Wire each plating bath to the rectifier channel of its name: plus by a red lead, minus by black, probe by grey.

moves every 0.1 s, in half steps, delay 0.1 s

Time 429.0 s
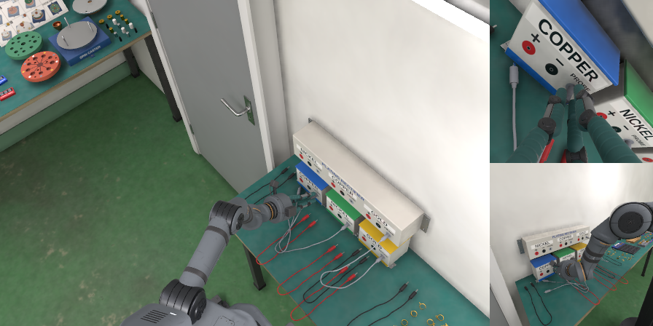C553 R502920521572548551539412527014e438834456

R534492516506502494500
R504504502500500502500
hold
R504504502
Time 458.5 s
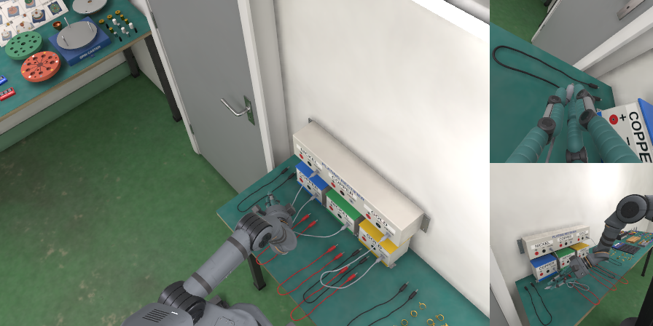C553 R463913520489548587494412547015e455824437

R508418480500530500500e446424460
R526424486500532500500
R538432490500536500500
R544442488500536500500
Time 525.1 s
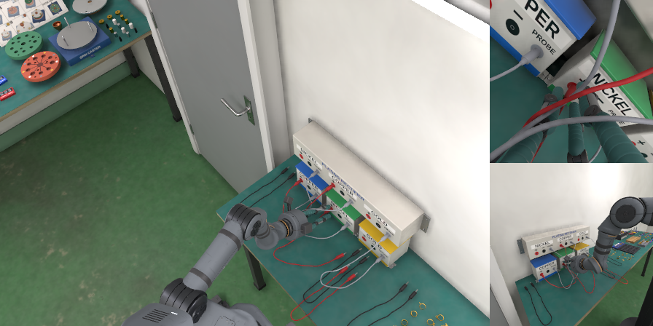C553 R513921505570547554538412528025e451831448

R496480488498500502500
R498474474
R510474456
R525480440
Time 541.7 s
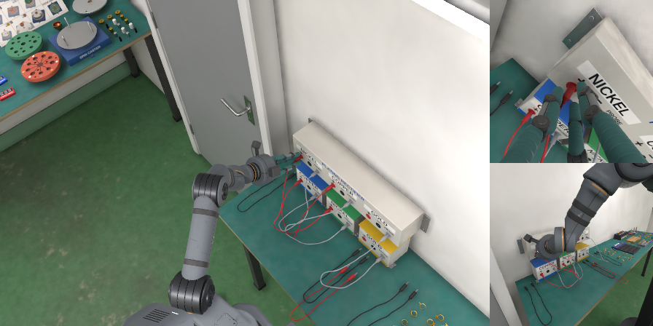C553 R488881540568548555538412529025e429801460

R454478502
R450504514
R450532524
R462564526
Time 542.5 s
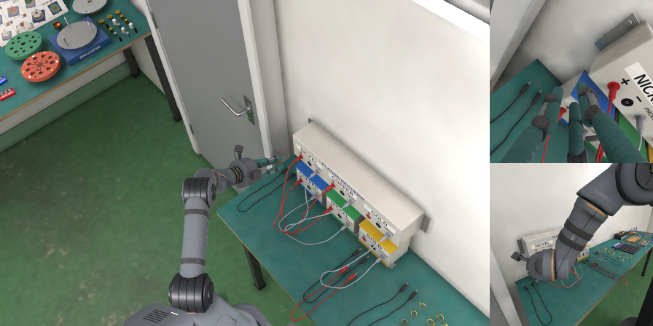C553 R473899546569548554537412529025e420821468

R506600518500484502500
R510590518500488502500
R510574520500492500500
R510556516
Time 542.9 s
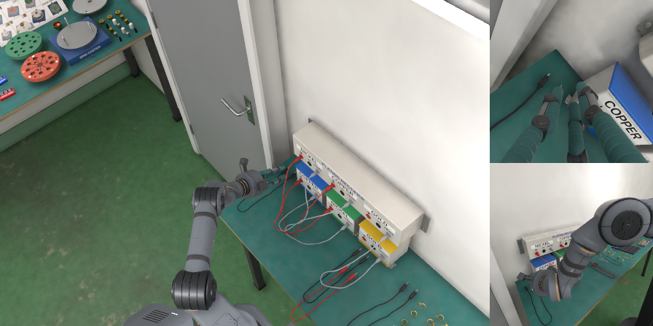C553 R474917549565547559535412532025e424835470

R510536512
R506516506
R502504502
hold
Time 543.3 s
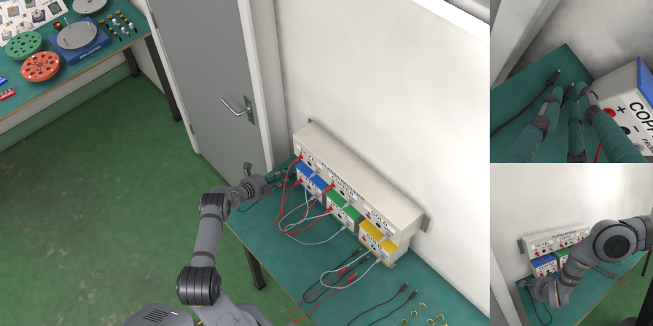C553 R476926552564547560534412533025e426844471

hold
R510504504
R520508508
R524514510500500502500
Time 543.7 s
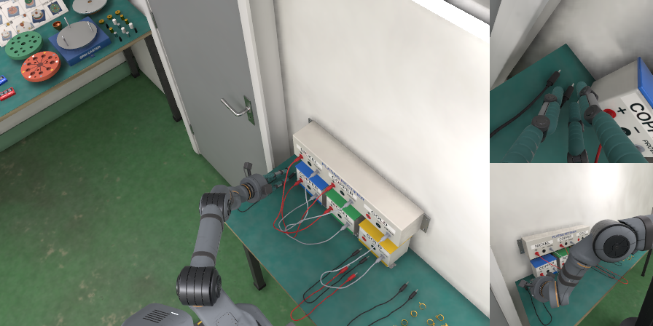C553 R478926552564547560534412533025e428845471

R520516510
R512516508
R504516502500498500496
R500512500
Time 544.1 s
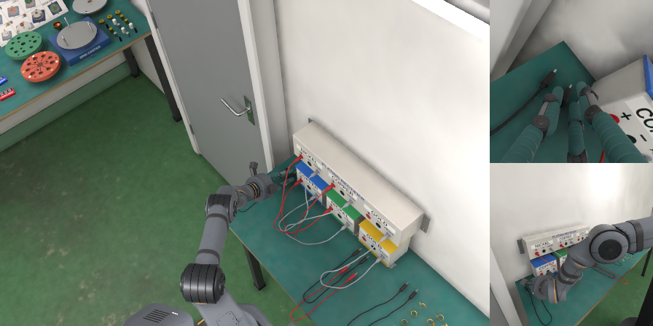C553 R481930554564548560535412533025e431849472

R500508500500500500476
R502504502
R502502504
hold
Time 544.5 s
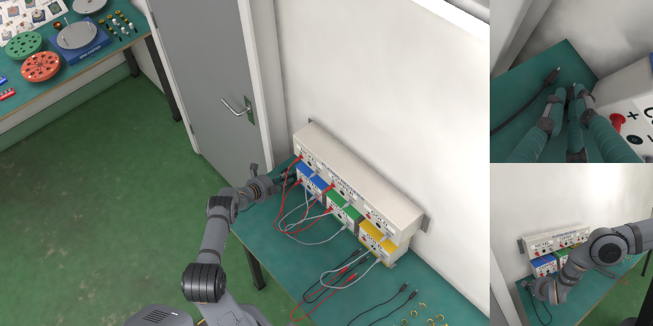C553 R482931554563548561535412533016e431851472

hold
hold
hold
hold
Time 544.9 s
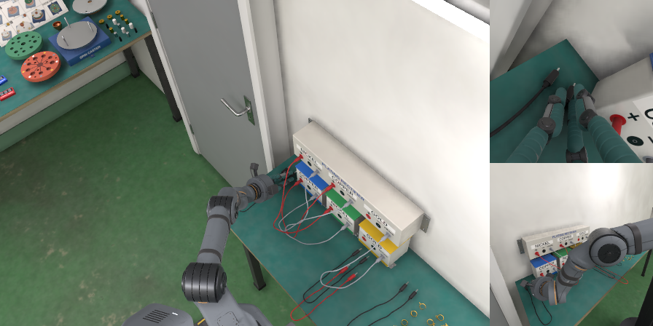C553 R482931554563548561535412533015e431851472

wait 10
R496486494
R490470484500502500500
R478456468500506500500
R470450452500512500500
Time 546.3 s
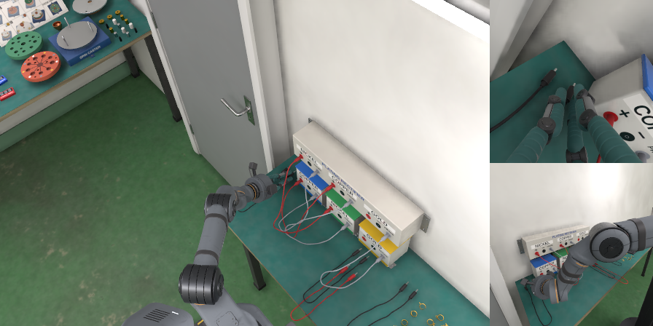C553 R479926551564548560536412532015e428843471

R463450438500516498500
R461454426500516498500
R465464420
R473472418500506498500
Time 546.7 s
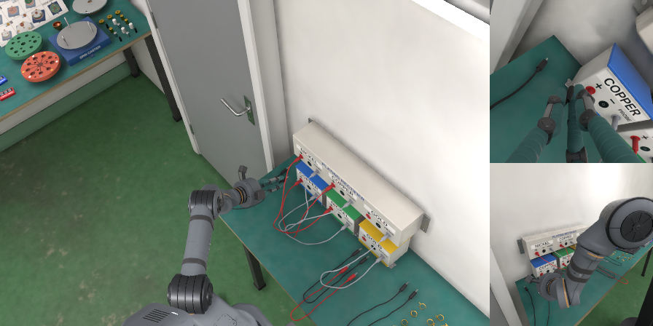C553 R471916536568548555539412529015e418830465

R493484424
R513496432
R534504448
R544506466
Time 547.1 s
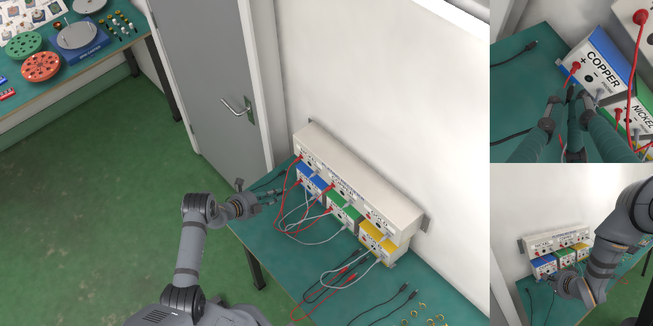C553 R473914521570547554538412528015e419825459

R554510496
R558516519
R552522528
R542524526
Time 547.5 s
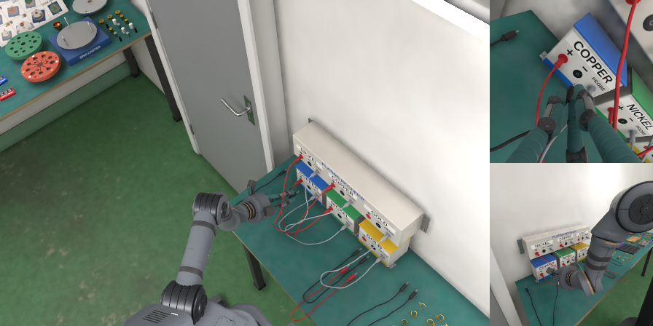C553 R485918523570547553538412528015e428828461

R530518520
R520512514
R510506508
hold
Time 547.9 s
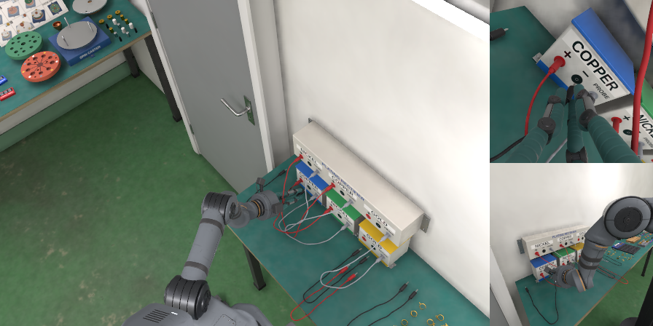C553 R490921526570547553538412528015e432832462

R498498500
hold
hold
hold
hold
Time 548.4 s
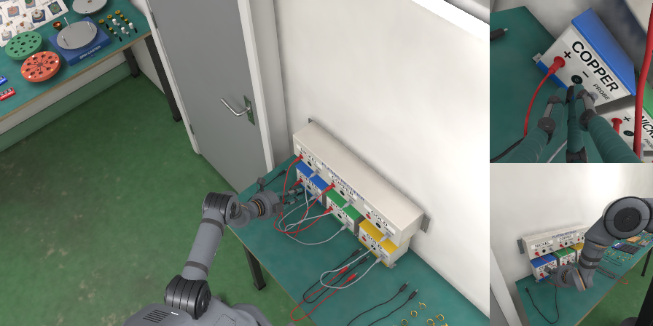C553 R490920526570547553538412528015e432832462

R502500500
R506500504
R508502506
R508500506
R510498506
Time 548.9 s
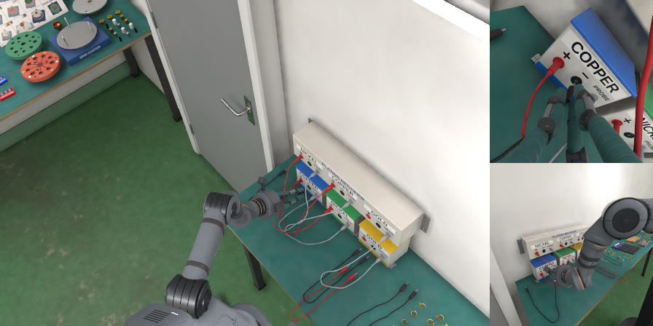C553 R491921527570547553538412528015e433832463

R510498508
R510500508
R510500506
R510500506
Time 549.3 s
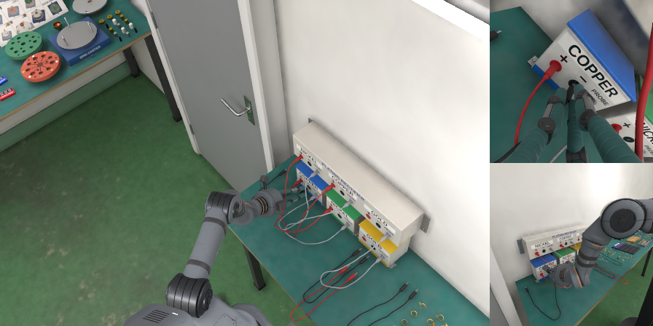C553 R493920529570548553538412528015e434832463

R514500508
R514498508502500498500
R516498508
R520496510
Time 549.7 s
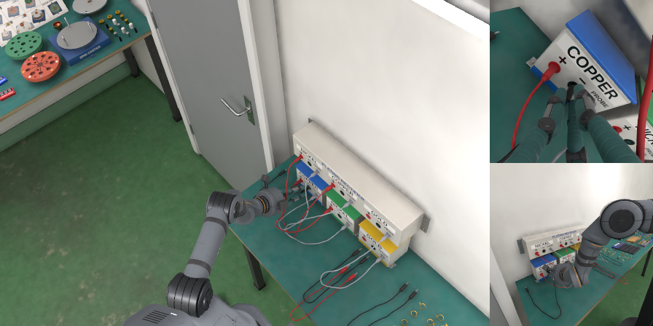C553 R494920529570547554538412528015e435833464

R522494512502502496500
R524494512
R526494512504502496500
R530492514
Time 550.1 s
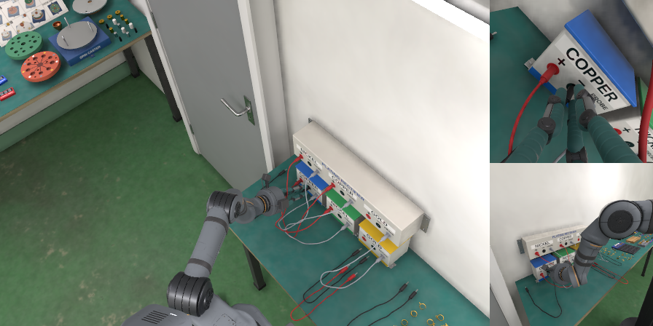C553 R495920530570547553538412529015e436833464

R534492516506502496500
R504504502500500500500
hold
R504504502
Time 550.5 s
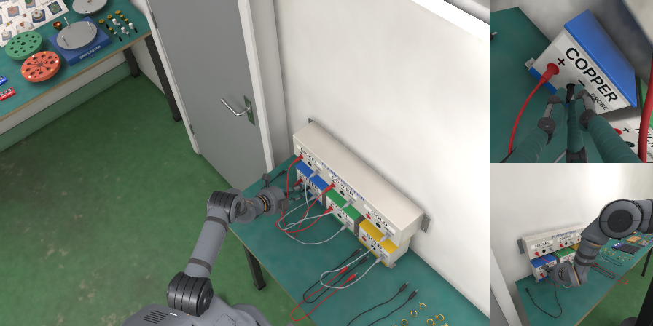C553 R495920530570548553538412529015e435833464

hold
hold
hold
R502502500
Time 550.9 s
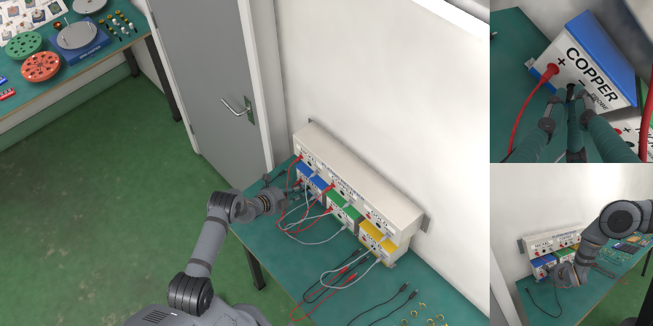C553 R495920530570548553538412529015e435833464

R500502498
hold
hold
hold
hold
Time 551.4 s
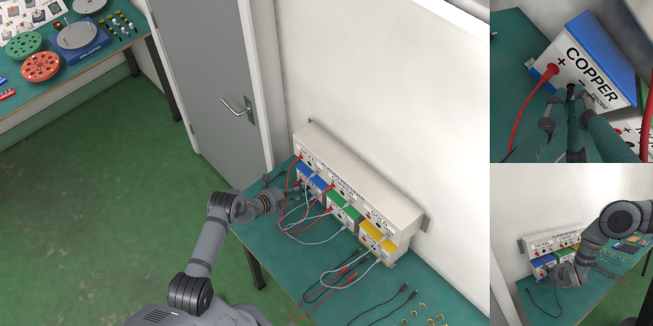C553 R495921530570547554538412528015e435833464

hold
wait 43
R500502498498500500510
hold
hold
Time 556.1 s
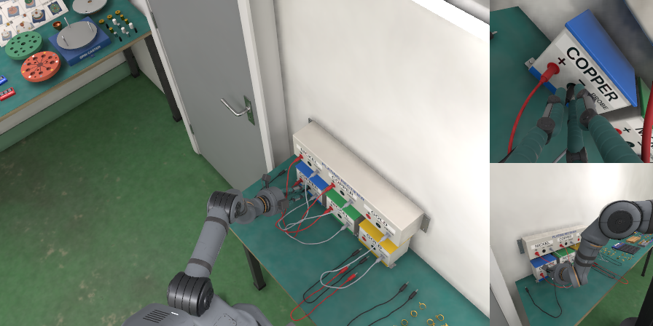C553 R495921529570548553538412529021e435833464

R500498502
hold
R492486494
R484474484
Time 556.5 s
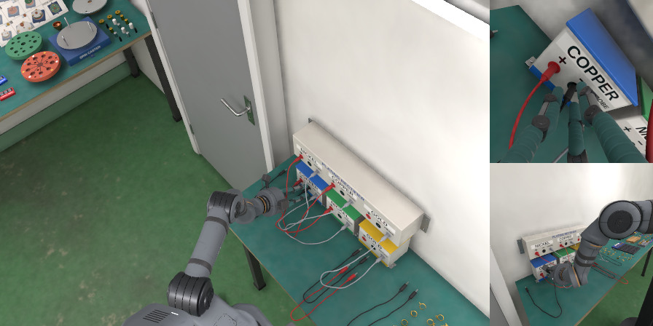C553 R494921529570548553538412529025e435833464

R474470470
R468474458
R456488464
R446502478
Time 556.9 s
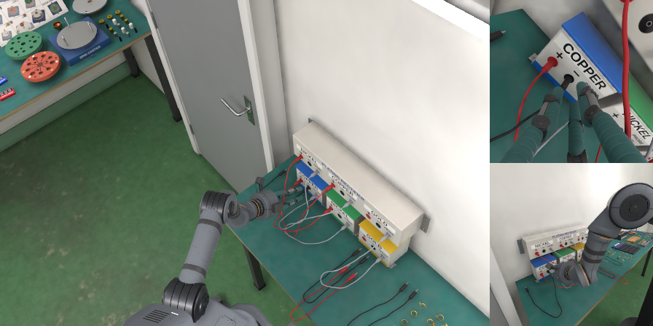C553 R486915522570548554538412529025e429825459

R430508505500502500500
R418510527
R418506543
R428504553
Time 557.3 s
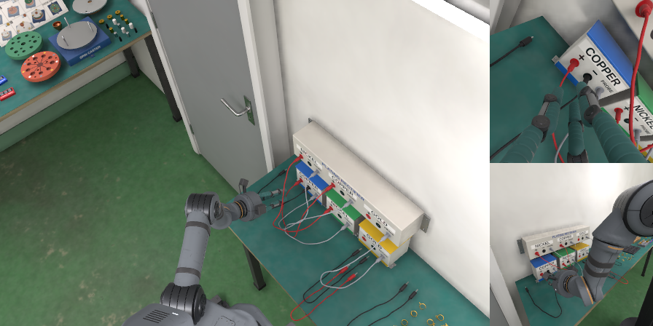C553 R470916526570548553538412529025e416828461

R451504564
R471506576500498500500
R491510586500494500500
R503518590500492502500
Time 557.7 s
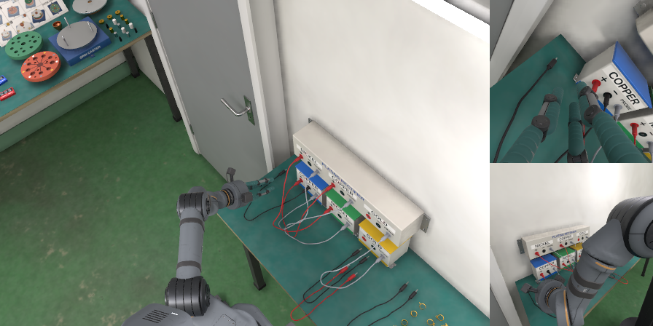C553 R462918542570548554538412529025e412835467

R515524580
R523528564502496500500
R522530540502496500500
R516526524
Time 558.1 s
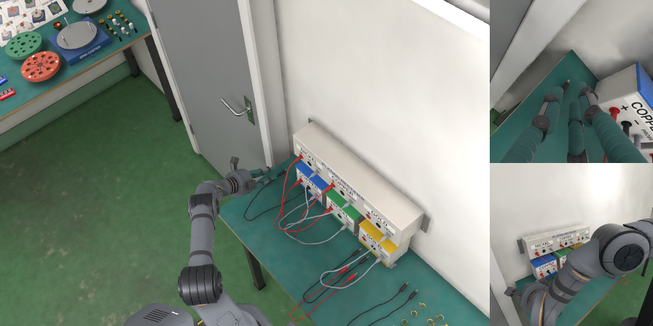C553 R466924556569548555537412530025e418848472

R508514512
R504506504
hold
hold
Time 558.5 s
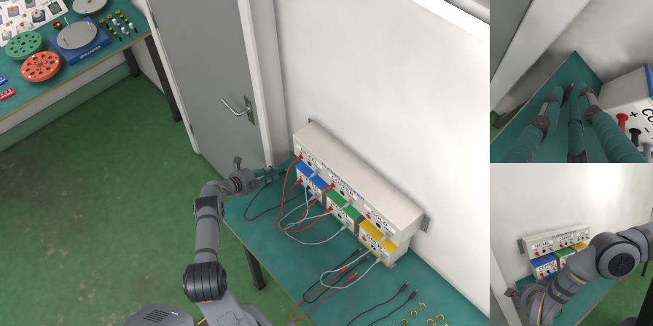C553 R467926557568548556537412530025e420851472

R508504504
R518508508
R524514510
R522518510
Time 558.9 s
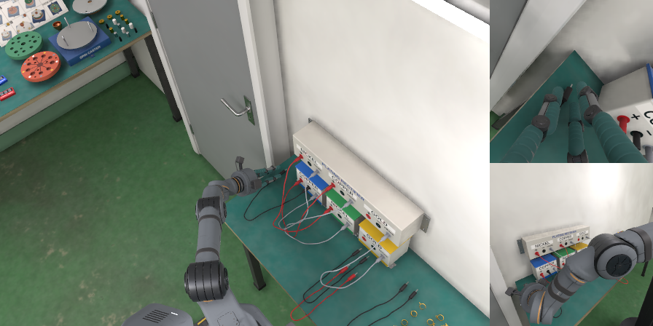C553 R470928558568548556537412530025e423854473

R512518506
R504516502500498500496
R500512500
R500508502500500500475
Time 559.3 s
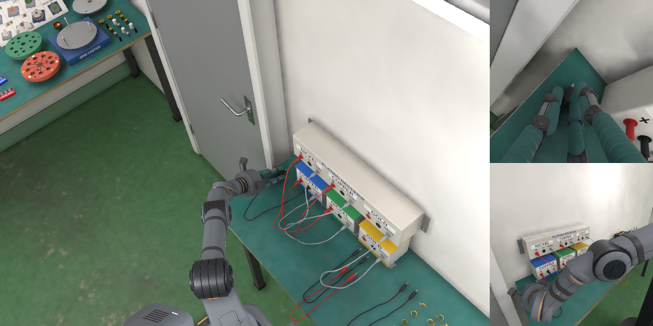C553 R472931559568548556537412530021e425858472

hold
R504504502
hold
hold
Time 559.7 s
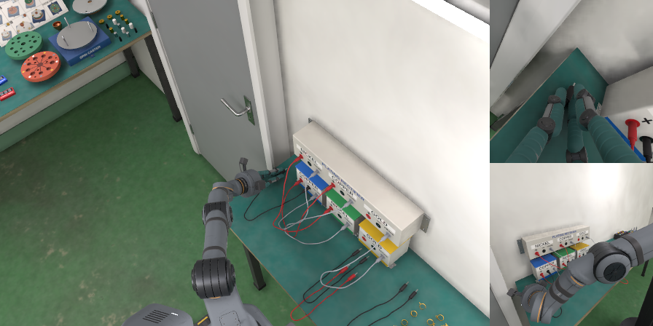C553 R472931560568548556537412530015e426860472

hold
R502502500
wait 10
R502500500
R498486494
R494468488
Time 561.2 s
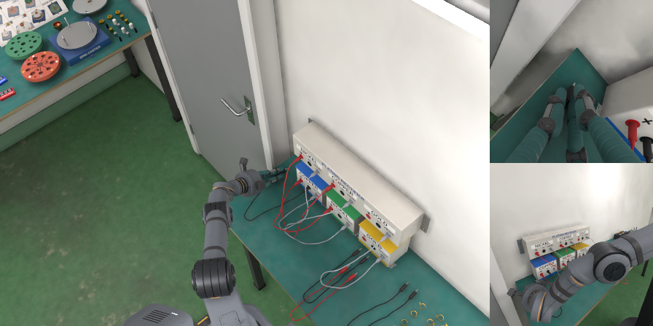C553 R472931559568548556537412530015e425857472

R488446476500502500500
R488432462500506500500
R490420452500508500500
R492416446500510498500
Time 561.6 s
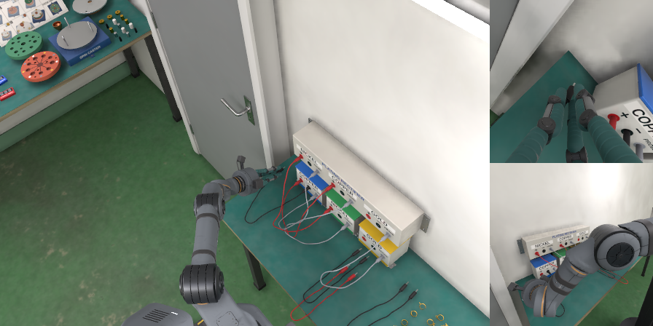C553 R470919553568548555538412530015e419838471

R491414442
R491416440
R495416438
R499416438
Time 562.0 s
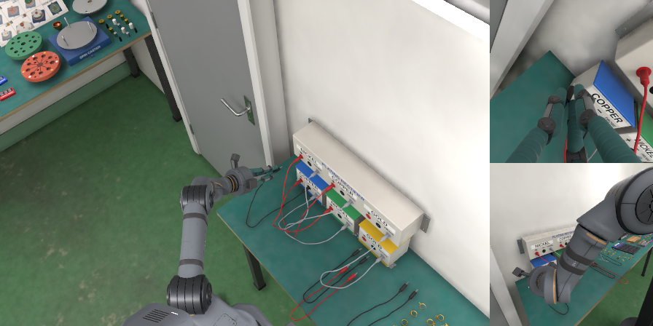C553 R468901541570548554538412528015e415817463

R507420438
R517426438
R533440436
R549454434
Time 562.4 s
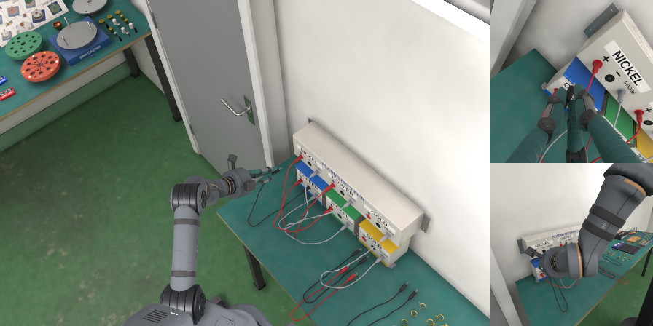C553 R469886529570548553538412528015e415803454

R565470433
R573482433
R577490435
R577492435
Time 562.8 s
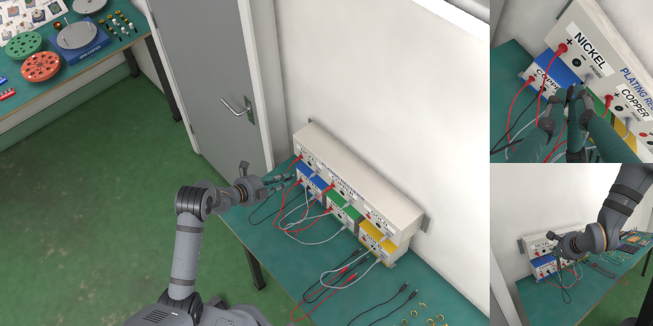C553 R484878512570548553538412528015e426792442

R579494435
R579498439
R580512447
R578524457
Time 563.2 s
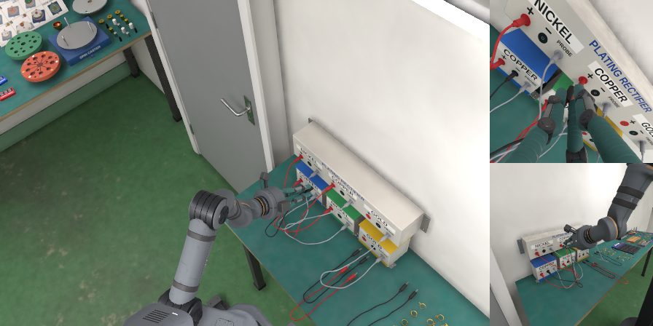C553 R500877500570548553538412528015e435790435

R566528473
R552524490
R538518500
R526512506
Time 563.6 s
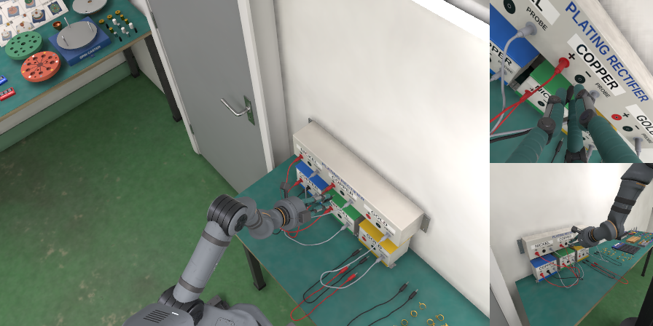C553 R515883494571547553538412528015e448795434

R514504504
hold
hold
hold
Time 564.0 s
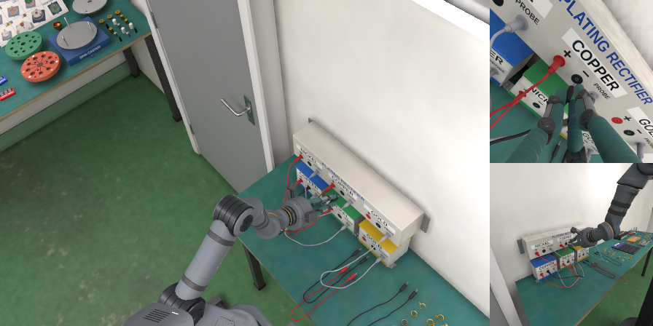C553 R518884494571547553538412528015e449796434

hold
hold
R502500502
R504498506
R506498508
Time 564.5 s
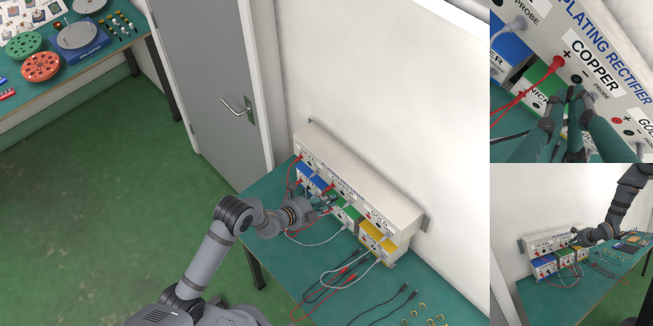C553 R518884495571547553538412528015e449796435

R508498508
R508500506
R508500506
R510500506
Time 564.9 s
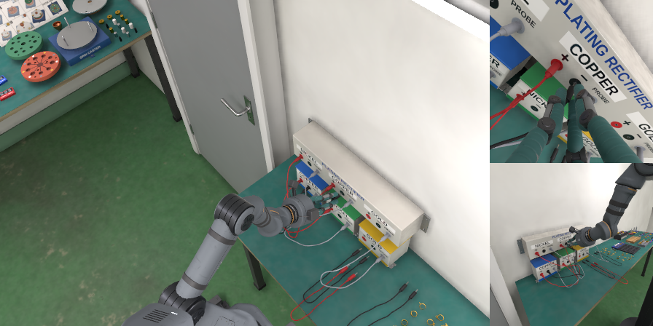C553 R520884496571548553538412528015e450796435

R510498508
R512498508
R512498508502500498500
R514496508502500496500
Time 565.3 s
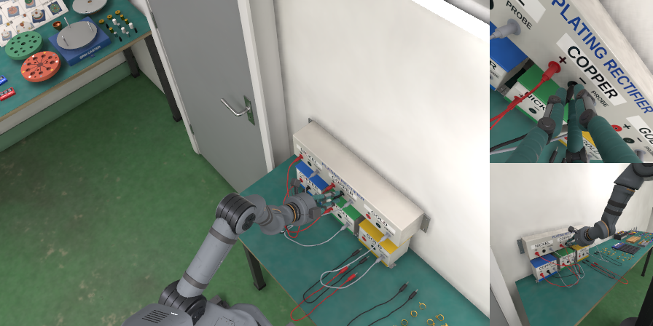C553 R522883497570548553539412528015e451797436

R516496510502500496500
R520494512
R522494514504500496500
R522492512504500494500
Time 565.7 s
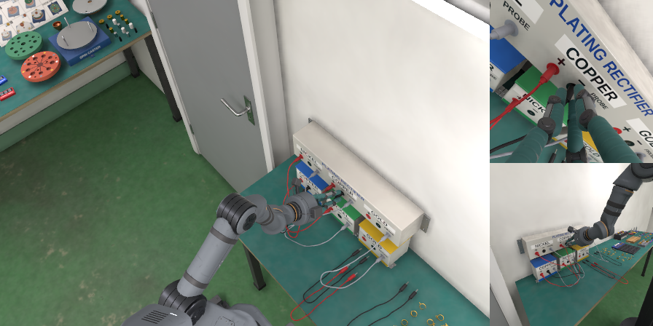C553 R523884498571547553538412528015e452797437

R526492514
R530492518504500494500
R504504504500500500500
hold
